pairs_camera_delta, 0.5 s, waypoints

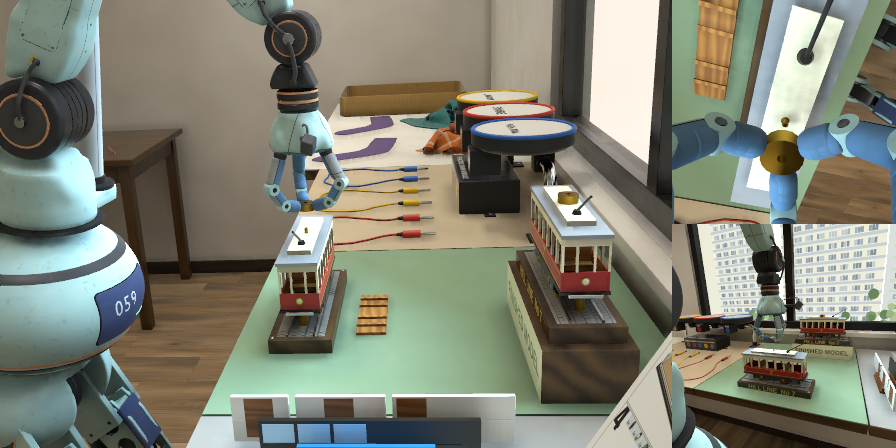R -46 -22 1113, 5 95 29, -94 -5 35, 21, tips 0 -20 132, 16 9 131, -16 9 132. Base. Camera 478, -6 -95 -30

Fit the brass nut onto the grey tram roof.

position x=+1 y=+18 z=+6 rotation rx=+0.2 ry=+0.1 rz=-0.1 grip=-15 thumb thumb_x=+0 thumb_y=+4 thumb_z=-2 index index_x=-6 index_y=-3 index_z=-4 middle middle_x=+6 middle_y=-3 middle_z=-4
